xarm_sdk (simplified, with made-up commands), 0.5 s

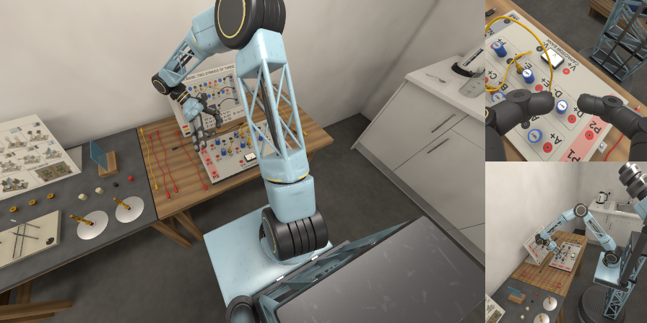R 573 32 190, -58 -46 -67, -66 75 6, 24, tips 0 -25 158, 30 125 157, 0 22 160, -30 125 157. Base. Camera 4 173 790, 51 -24 -83, -43 -90 0
arm.set_servo_cartesian([573.5, 32.2, 189.9, 175.1, -48.1, -134.9])
arm.set_gripper_position(135)
arm.move_thumb(0.0, -25.1, 157.8)
arm.move_index(30.3, 124.6, 157.0)
arm.move_middle(0.0, 22.4, 160.0)
arm.move_ring(-30.3, 125.1, 156.7)
base.move(0.0, 0.0, 0.0)

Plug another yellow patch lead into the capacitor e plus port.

arm.set_servo_cartesian([578.1, 76.5, 182.4, 175.6, -33.6, -174.0])
arm.move_thumb(0.0, -25.0, 157.8)
arm.move_middle(0.0, 22.4, 160.1)
arm.move_ring(-30.3, 125.0, 156.8)
